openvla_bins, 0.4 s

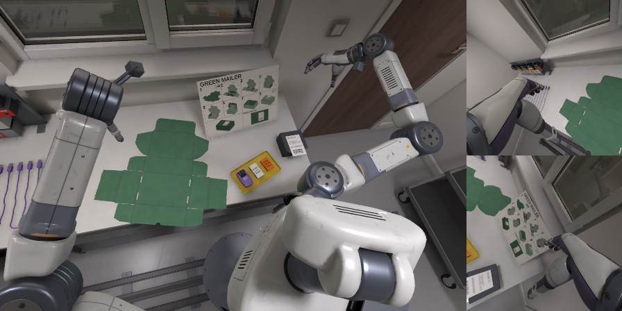R 348 -313 920, -12 43 89, -83 -54 15, 96, tips 15 -12 123, 21 106 124, 4 106 125, -13 107 122, -28 104 102. L -324 -75 562, -12 43 89, 83 54 -15, 96, tips 15 12 123, 21 -106 124, 4 -106 125, -13 -107 122, -28 -104 102. Base. Camera 1793, 12 -43 -89

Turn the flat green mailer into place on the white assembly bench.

128 128 128 128 128 128 255 128 128 128 128 128 128 128 128 128 128 128 128 128 128 128 128 128 128 128 128 128 255 128 128 128 128 128 128 128 128 128 128 128 128 128 128 128 197 199 75
